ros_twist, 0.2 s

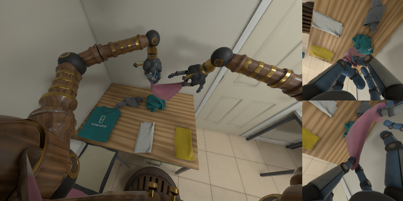R 693 -114 1216, 35 34 -87, 94 -19 30, 0, tips 0 -4 181, 115 0 177, -2 14 182, -116 0 177. L 710 117 1198, 0 0 -100, 34 94 0, 6, tips 0 8 177, -26 0 114, -3 -18 181, -55 0 179. Base. Head 11 49. Camera 115 13 1674, 64 12 -76, 18 -98 0

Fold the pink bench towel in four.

right_twist: {linear: {x: -0.002, y: -0.002, z: 0.043}, angular: {x: 0.08, y: 0.39, z: 0.24}}
right_gripper: {position: 0.000}
right_thumb: {thumb_x: 0.000, thumb_y: 0.000, thumb_z: 0.000}
right_index: {index_x: 0.000, index_y: 0.000, index_z: 0.000}
right_middle: {middle_x: 0.000, middle_y: 0.000, middle_z: 0.000}
right_ring: {ring_x: 0.000, ring_y: 0.000, ring_z: 0.000}
left_twist: {linear: {x: -0.004, y: -0.001, z: -0.024}, angular: {x: 0.01, y: 0.00, z: 0.62}}
left_gripper: {position: 0.000}
left_thumb: {thumb_x: 0.000, thumb_y: 0.000, thumb_z: 0.000}
left_index: {index_x: 0.000, index_y: 0.000, index_z: 0.000}
left_middle: {middle_x: 0.000, middle_y: 0.000, middle_z: 0.000}
left_ring: {ring_x: 0.000, ring_y: 0.000, ring_z: 0.000}
cmd_vel: {linear: {x: 0.000, y: 0.000}, angular: {z: 0.00}}
head: {pan: 0.00, tilt: 0.00}
